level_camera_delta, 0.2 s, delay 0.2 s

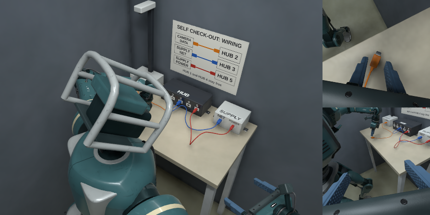R 260 682 442, -48 38 79, 84 -5 53, 110. L -106 900 989, -37 92 -9, -23 0 97, 34. Base. Camera 1808, 2 64 77, 100 -3 0

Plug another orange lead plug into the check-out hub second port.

L500532500500499500500 B500500500
